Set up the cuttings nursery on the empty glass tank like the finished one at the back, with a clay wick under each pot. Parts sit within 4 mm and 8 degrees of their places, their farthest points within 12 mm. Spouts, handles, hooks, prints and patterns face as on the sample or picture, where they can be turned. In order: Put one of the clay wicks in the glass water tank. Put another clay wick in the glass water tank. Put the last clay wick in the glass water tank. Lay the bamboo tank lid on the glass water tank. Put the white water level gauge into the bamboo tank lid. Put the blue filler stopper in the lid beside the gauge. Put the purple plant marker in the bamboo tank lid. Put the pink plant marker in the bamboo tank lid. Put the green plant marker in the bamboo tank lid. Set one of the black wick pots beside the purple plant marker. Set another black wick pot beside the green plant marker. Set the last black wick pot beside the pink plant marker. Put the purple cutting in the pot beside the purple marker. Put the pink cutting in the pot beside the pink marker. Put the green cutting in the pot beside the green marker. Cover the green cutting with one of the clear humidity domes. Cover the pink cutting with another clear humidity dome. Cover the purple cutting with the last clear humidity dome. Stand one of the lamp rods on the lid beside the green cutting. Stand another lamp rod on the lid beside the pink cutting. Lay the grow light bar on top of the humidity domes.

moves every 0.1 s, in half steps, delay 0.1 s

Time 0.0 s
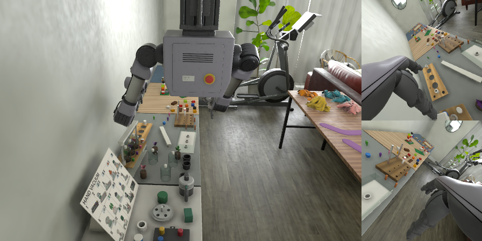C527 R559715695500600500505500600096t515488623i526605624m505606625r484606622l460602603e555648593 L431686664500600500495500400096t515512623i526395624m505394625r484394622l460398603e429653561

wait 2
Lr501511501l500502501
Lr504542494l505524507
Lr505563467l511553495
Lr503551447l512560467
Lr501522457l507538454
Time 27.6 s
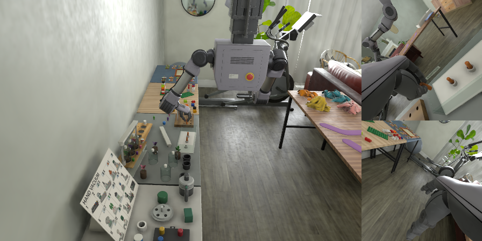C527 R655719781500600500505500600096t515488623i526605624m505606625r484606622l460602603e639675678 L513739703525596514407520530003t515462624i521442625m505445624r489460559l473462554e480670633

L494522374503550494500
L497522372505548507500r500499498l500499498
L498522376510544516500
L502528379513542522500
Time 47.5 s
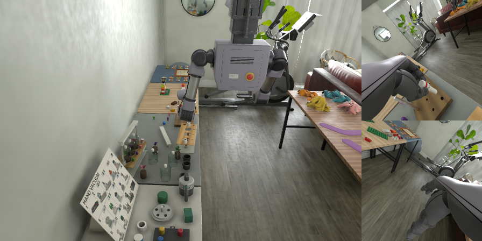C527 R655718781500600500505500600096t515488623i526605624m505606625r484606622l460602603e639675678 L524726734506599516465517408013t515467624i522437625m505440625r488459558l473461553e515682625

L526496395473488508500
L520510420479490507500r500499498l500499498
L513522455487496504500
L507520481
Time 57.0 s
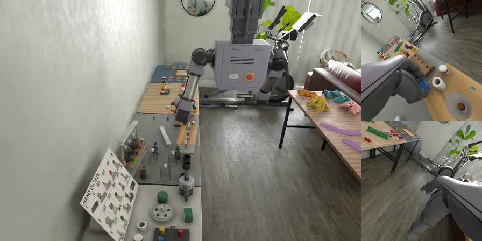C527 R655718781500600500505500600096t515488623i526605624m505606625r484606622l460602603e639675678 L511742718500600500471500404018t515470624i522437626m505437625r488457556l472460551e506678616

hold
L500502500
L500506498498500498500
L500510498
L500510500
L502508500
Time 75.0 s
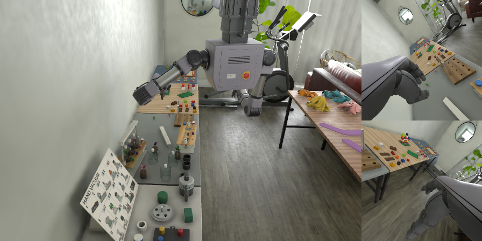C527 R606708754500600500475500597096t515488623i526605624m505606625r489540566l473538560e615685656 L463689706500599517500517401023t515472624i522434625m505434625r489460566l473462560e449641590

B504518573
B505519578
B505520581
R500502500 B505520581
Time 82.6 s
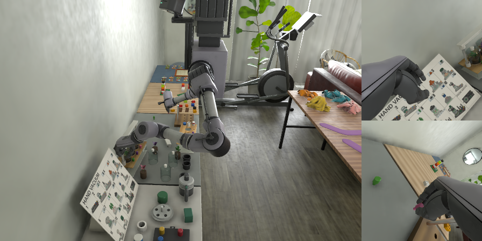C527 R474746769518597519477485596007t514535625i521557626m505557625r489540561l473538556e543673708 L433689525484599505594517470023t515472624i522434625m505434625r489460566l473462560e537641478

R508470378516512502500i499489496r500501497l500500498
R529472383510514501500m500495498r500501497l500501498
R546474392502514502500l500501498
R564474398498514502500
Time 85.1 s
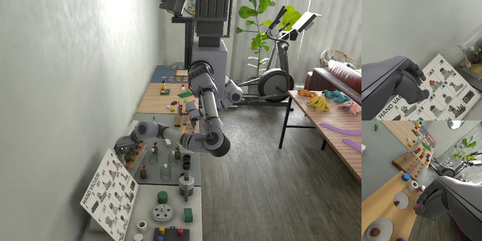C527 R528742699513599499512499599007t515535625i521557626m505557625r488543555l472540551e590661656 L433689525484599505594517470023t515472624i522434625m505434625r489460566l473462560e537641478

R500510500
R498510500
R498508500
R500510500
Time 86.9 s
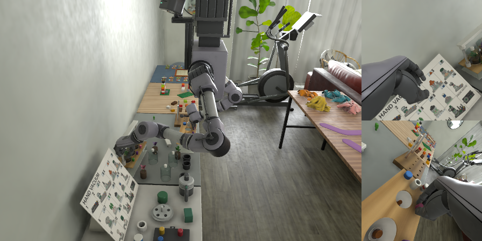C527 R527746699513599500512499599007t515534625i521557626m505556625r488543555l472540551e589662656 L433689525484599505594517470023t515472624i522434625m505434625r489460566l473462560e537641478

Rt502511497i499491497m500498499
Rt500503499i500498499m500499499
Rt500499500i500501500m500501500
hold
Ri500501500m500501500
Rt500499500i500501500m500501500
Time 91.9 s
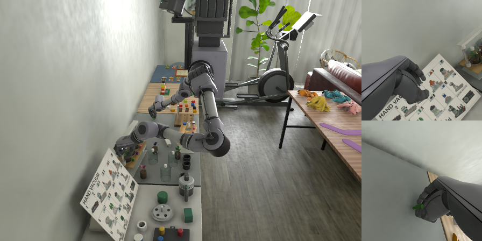C527 R445761773514598515426500568010t515531625i521557625m505554626r489540566l473538559e511673705 L433689525484599505594517470023t515472624i522434625m505434625r489460566l473462560e537641478

R500452502t501511497i500496499m500499498r500500499l500500499
R500420502t501515496i499494499m500497497r500500497l500500497
R500400500t501514496i499492498m500494497
R500406500r500500497
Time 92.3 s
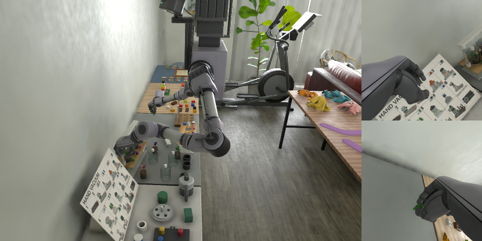C527 R445745773514598516427499568007t515534624i521557626m505555625r489540563l473538557e524671712 L433689525484599505594517470023t515472624i522434625m505434625r489460566l473462560e537641478

R500436500r500500497l500500498
R500464498l500500498
Rt501510497i499493497m500495498r500500497l500500498
Rt500508498i500494498m500496498r500501497l500501498
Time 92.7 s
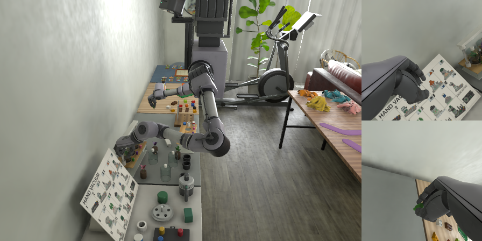C527 R445736773514598515426500568007t515534624i521557625m505555625r489540560l473538554e529668716 L433689525484599505594517470023t515472624i522434625m505434625r489460566l473462560e537641478

Rl500501498
Rr500501498l500501498
Rr500501498l500501498 B497504500
B491512500
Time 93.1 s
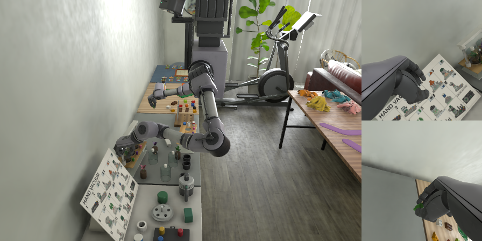C527 R445736773514598515426500568008t514533624i521557625m505555625r488542557l473539552e529668715 L433689525484599505594517470023t515472624i522434625m505434625r489460566l473462560e537641478

B485520500
B480528501
B475535501
B470541500
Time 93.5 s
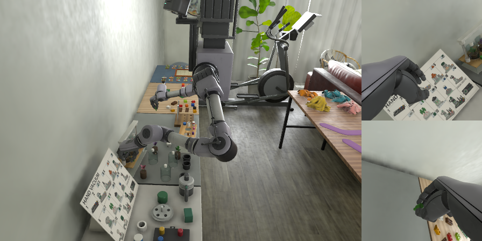C527 R452736761514598515426500568008t514533624i521557625m505555625r488542556l472539551e536668704 L441689513484599505594517470023t515472624i522434625m505434625r489460566l473462560e545641466

B465546500
B463550501
B461553501
B460554501
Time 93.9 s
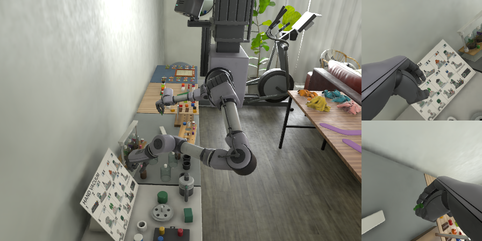C527 R467736738514598515426500568008t514533624i521557625m505555625r488542556l472539551e551668681 L456689490484599505594517470023t515472624i522434625m505434625r489460566l473462560e560641444

B460554501
Rt502510498m500497499r500501499l500501500 B462553501
B463551501
B465548501
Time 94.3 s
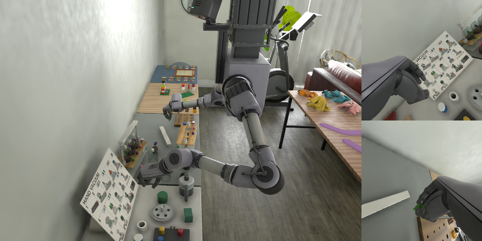C527 R485736710514598515426500567008t515533625i521557626m505555626r488543555l472540551e567668657 L475689463484599505594517471023t515472624i522434625m505434625r489460566l473462560e577641419

B469542500
B473536500
R498498502 B478530500
B484522501
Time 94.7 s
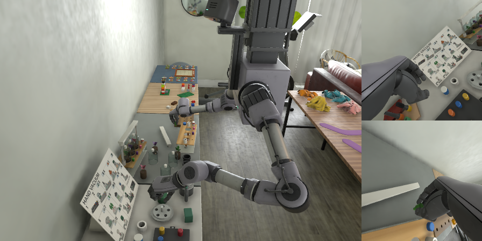C527 R496736695514598515426500567008t515533625i521557626m505555626r488543555l472540551e578668640 L485689447484599505594517471023t515472624i522434625m505434625r489460566l473462560e588641402

B489515500
B495507500
hold
Rt500509497i499493497
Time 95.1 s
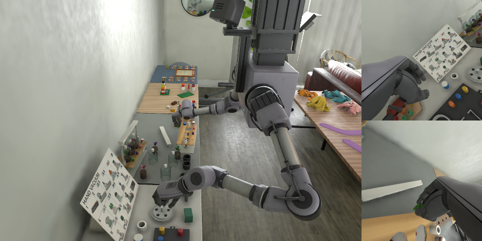C527 R497736692514598515426500567008t515533625i521557626m505555626r488543555l472540551e581668636 L487689445484599505594517471023t515472624i522434625m505434625r489460566l473462560e591641398

hold
hold
hold
hold
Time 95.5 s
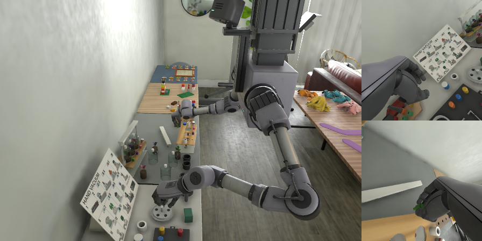C527 R497736692514598515426500567008t514533625i521556625m505555626r488543555l472540551e581668636 L487689445484599505594517471023t515472624i522434625m505434625r489460566l473462560e591641398

R510500487
R524500473500498500500
R543502452500496500500
R558502434500494500500
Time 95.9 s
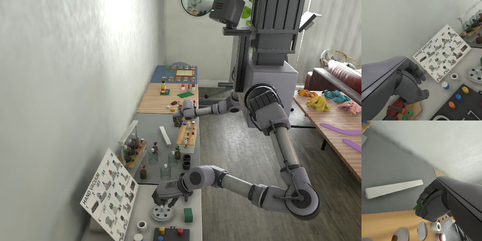C527 R503736685513598516425499566008t514533625i521556625m505555626r488543555l472540551e589668636 L487689445484599505594517471023t515472624i522434625m505434625r489460566l473462560e591641398

R568504421500494500500t502510497
R571504417498494500500t503511497m500496498
R569504419498492500500t503513496i499492497
R563506426m500495498
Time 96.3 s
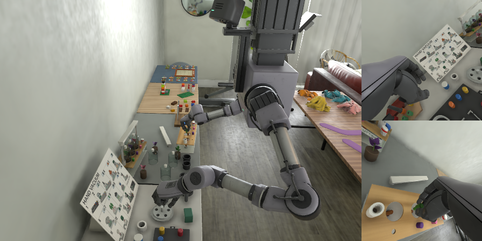C527 R518736667512598517421499562007t515533624i521556625m505555625r488543555l472540551e607666634 L487689445484599505594517471023t515472624i522434625m505434625r489460566l473462560e591641398

R546518446498496498500
R524526471
R508518489500498500500t501511497m500497498
R503508496t501509498i499493498m500498499
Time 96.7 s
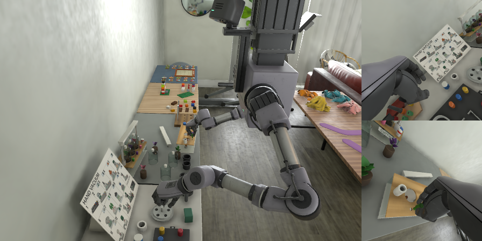C527 R523740661512598517420500560007t515533624i521556625m505555625r488543555l472540551e614667628 L487689445484599505594517471023t515472624i522434625m505434625r489460566l473462560e591641398

R500502502
hold
hold
hold
R500502502496500501500
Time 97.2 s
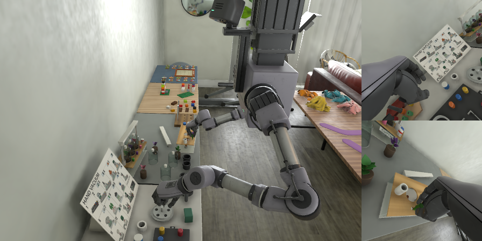C527 R523740661513598517420500560008t514533625i521556625m505555626r488543555l472540551e614667628 L487689445484599505594517471023t515472624i522434625m505434625r489460566l473462560e591641398

R499504504491500507500
R499508504491500509500
R502510502495500505500
R500510500
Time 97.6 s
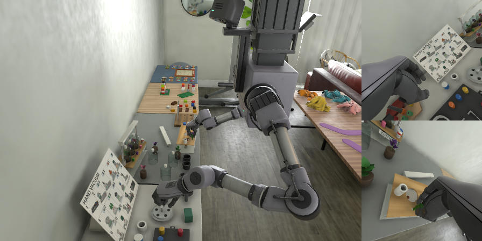C527 R523742662508599512420500560008t514533625i521556625m505555626r488543555l472540551e614665630 L487689445484599505594517471023t515472624i522434625m505434625r489460566l473462560e591641398

R500512500500500502500
R500512500
R500510498
R498510500
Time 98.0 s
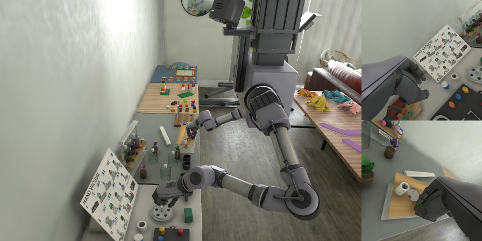C527 R523744662507599512420499560008t514533625i521556625m505555626r488543555l472540551e614667628 L487689445484599505594517471023t515472624i522434625m505434625r489460566l473462560e591641398

R500512500
R500508500
R500504500
hold
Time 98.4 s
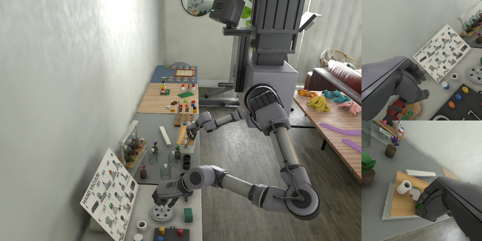C527 R523746662507599512420499560008t514533625i521556625m505555626r488543555l472540551e613668627 L487689445484599505594517471023t515472624i522434625m505434625r489460566l473462560e591641398

hold
Rt501508498i500495498m500498499
Rt500503499i500498499m500499499
Rt500499500i500501500m500501500
hold
Rt500499500i500501500m500501500
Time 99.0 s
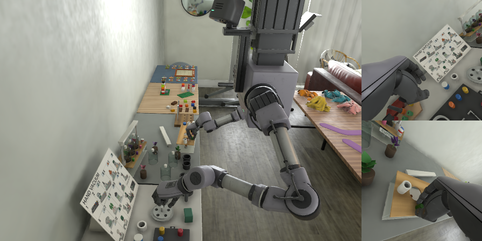C527 R523746662507599512420499560011t514531625i521558625m505556626r488543555l472540551e613668627 L487689445484599505594517471023t515472624i522434625m505434625r489460566l473462560e591641398

Rt500499500i500501500m500501500
Rt500497500i500503500m500504500
Rt501496500i501506500m500507500r500499503l500499502
Rt501498500i500505500r500497506l500499504
Rt501501500r500497507l500499504
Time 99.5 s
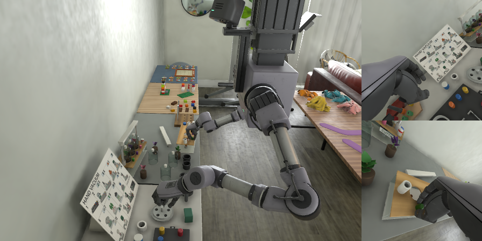C527 R523746662507599512420499560020t515528625i522563625m505562625r488541558l472539553e613668627 L487689445484599505594517471023t515472624i522434625m505434625r489460566l473462560e591641398

R500496500r500498506l500499505
R500480498t500499500i500503500m500503500r500500505
R499462490500496500500l500499503
R493450463498480500500l500499502
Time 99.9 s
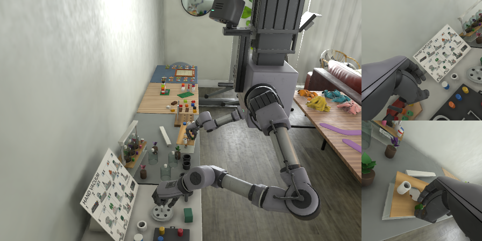C527 R523743661507599512420499560021t515529625i522565625m505565626r489540565l473539558e615665629 L487689445484599505594517471023t515472624i522434625m505434625r489460566l473462560e591641398

R488450430496466499500t500500499i500500499m500500499r500500501
R484472401496452501500t500497500i500503500m500503500
R482500386494446501500t500494500i501506500m500507500
R482512378494442501500t500490500i501510500m500510500
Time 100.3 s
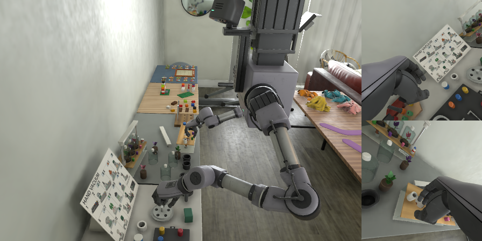C527 R520736642503599511405500531029t515525625i522569625m505569625r489540566l473538559e620666624 L487689445484599505594517471023t515472624i522434625m505434625r489460566l473462560e591641398

R479514380494442501500t500489500i501511500m500511500
R479514380492440501500t500489500i501511500m500511500
R480514376492440499500t500490500i501510500m500510500
R479514380494442499500
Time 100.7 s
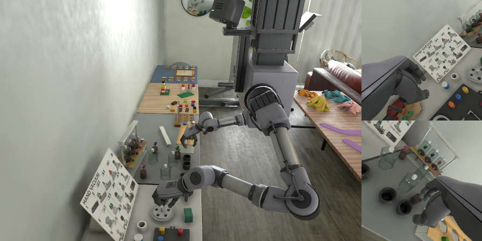C527 R515739615499600507401500487055t515512625i524582625m505582625r489540566l473538559e618675607 L487689445484599505594517471023t515472624i522434625m505434625r489460566l473462560e591641398

R478514377492442499500m500503500
R479514380492442497500
R479516382493442495500
R479524384492444497500
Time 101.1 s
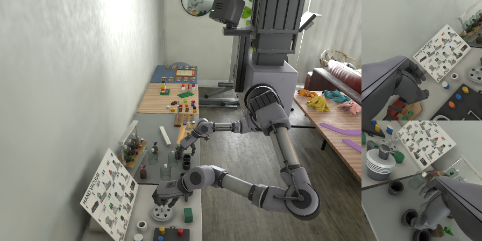C527 R511742590499600503415501447062t515509625i524585625m505585625r489540566l473538559e608682589 L487689445484599505594517471023t515472624i522434625m505434625r489460566l473462560e591641398

R481530396494450497500
R490538434496468497500
R495542467498484498500
R499528492498494500500
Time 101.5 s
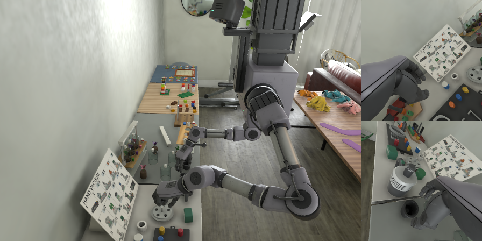C527 R508749574500600501431500427062t515509625i524585625m505585625r489540566l473538559e599684578 L487689444484599505594517471023t515472624i522434625m505434625r489460566l473462560e591641398

hold
R500502500
hold
hold
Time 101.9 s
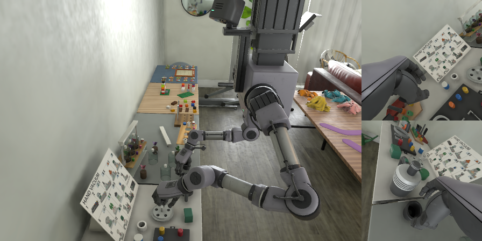C527 R508751574500600500432500426062t515509625i524585625m505585625r489540566l473538559e599684578 L487689445484599505594517471023t515472624i522434625m505434625r489460566l473462560e591641398

hold
R500504500500492500500
R500510500500484500500
R500518502500478500500
R500526502500476500500
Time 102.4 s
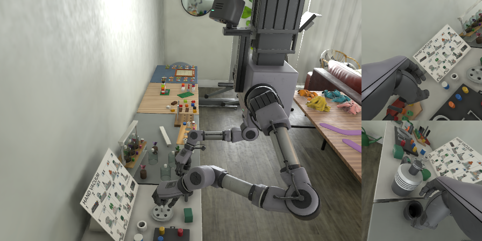C527 R508753574500600500438500421062t515509625i524585625m505585625r489540566l473538559e596684581 L487689445484599505594517471023t515472624i522434625m505434625r489460566l473462560e591641398

R500530500500486500500
R498528500t500501500i500497500m500498500
R500518500t500505500i499494500m500495500
R500508500
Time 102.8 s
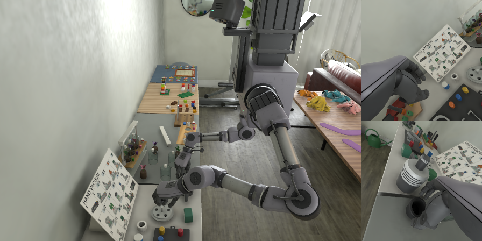C527 R508759574500600500446500416060t515509625i524584625m505584625r489540566l473538559e593685582 L487689445484599505594517471023t515472624i522434625m505434625r489460566l473462560e591641398

Ri499495500m500495500
Rt500504500i500495500m500495500
Rt500499500i500500501m500495500
Ri500500501m500499500
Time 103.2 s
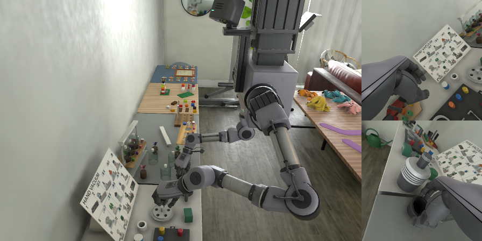C527 R508759574500600500445500416051t515512625i523579625m505578625r489540566l473538559e593685582 L487689445484599505594517471023t515472624i522434625m505434625r489460566l473462560e591641398

R502498500t501505500i500498500m500499500r500500499
R502494500t501512499i500494499m500497499r500500497l500500498
R500476502t501515498i500493498m500495498
R499454506t501513498i500494499m500494498r500500497l500500497
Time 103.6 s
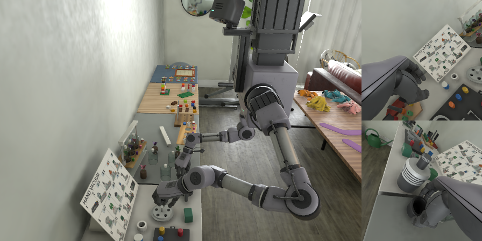C527 R508757574500600500445500416049t515514625i523578625m505578625r489540564l473538558e594685582 L487689445484599505594517471023t515472624i522434625m505434625r489460566l473462560e591641398

R502428527498500502500t501514498i499492499m500493499r500500497
R505414551493502505500t501513498l500500498
R506422586489506508500r500500497l500500498
R508446608484508510500r500501497l500500498
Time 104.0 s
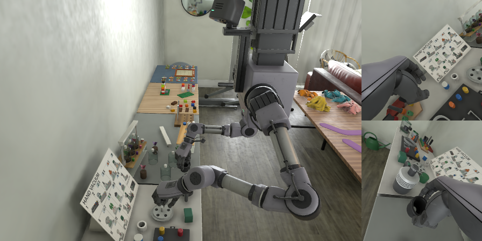C527 R509739587495600494443492418049t515514624i523578625m505577625r489540560l473538555e600683597 L487689444484599505594517471023t515472624i522434625m505434625r489460566l473462560e591641398

R510462625482508510500
R510474627482508512500r500501498l500501498
R508478624486508510500
R508480624489508506500r500501498l500501498
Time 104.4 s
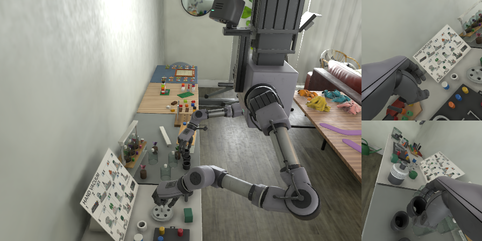C527 R511733614487598484440480423049t515514624i523578625m505577625r488541557l473539553e605664637 L487689445484599505594517471023t515472624i522434625m505434625r489460566l473462560e591641398

R508480624493508503500
R508478626498510502500
R506476622500510498500r500501499l500501499
R504476622505508493500
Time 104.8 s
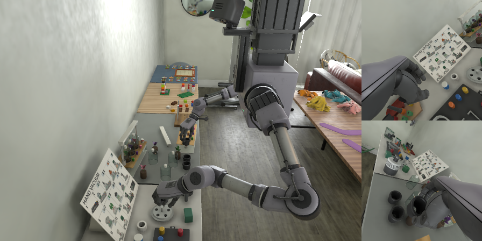C527 R512729639485598484435478427049t515514624i523578625m505577625r488542556l473539552e599642658 L487689445484599505594517471023t515472624i522434625m505434625r489460566l473462560e591641398

R507478620510508489500
R507480620512508488500
R507486620514508486500
R505496618516508486500
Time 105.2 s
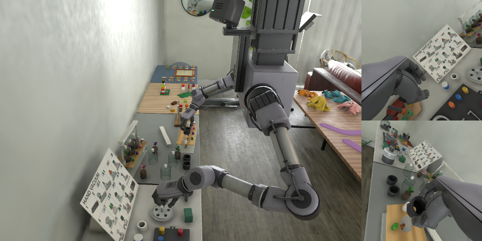C527 R514725666493600493429490430049t515514624i523578625m505577625r488543555l472540551e593632663 L487689445484599505594517471023t515472624i522434625m505434625r489460566l473462560e591641398

R504528596514506490500
R504558571509506491500
R501568533
R499558510503500496500
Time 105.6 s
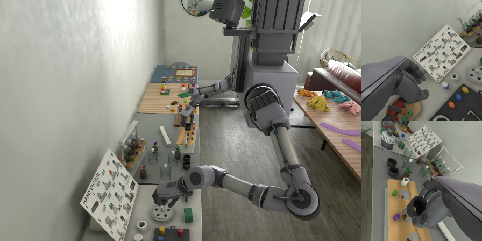C527 R515735682499600499426499432049t515514624i523578625m505577625r488543555l472540551e585645657 L487689445484599505594517471023t515472624i522434625m505434625r489460566l473462560e591641398

R500536500
R498514498
hold
hold
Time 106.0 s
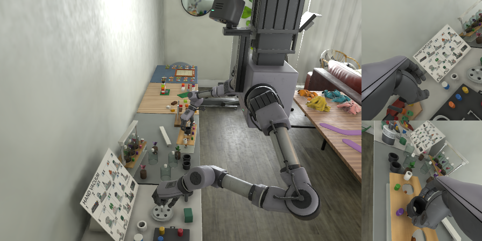C527 R515739682500600500427500432049t515514624i523578625m505577625r488543555l472540551e582650654 L487689445484599505594517471023t515472624i522434625m505434625r489460566l473462560e591641398

hold
hold
R500506498506500503500t500512499i500494500l500501500
R503512496507500507500t500510499
R503520494505500505500i500495500m500495499
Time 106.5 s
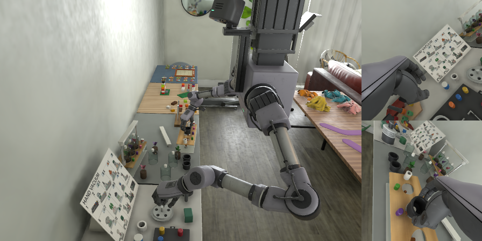C527 R515740682498600503427500432049t514514624i523578626m505577625r488543555l472540551e584650654 L487689445484599505594517471023t515472624i522434625m505434625r489460566l473462560e591641398

R500526498t500508499
R498530500m500496499r500500501
R500530500t501507500l500499500
R500518500i500496500l500499501
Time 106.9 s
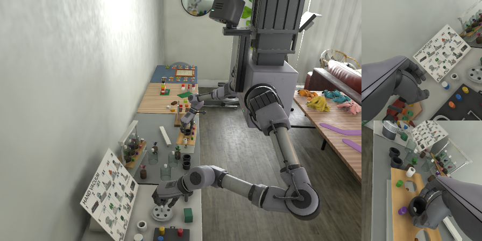C527 R515746682497600503427500432050t514513624i523578626m505577625r488543556l472540551e580654651 L487689445484599505594517471023t515472624i522434625m505434625r489460566l473462560e591641398

R500506500r500499501
Ri500497499m500497499
Rr500499501l500500501
R500500500
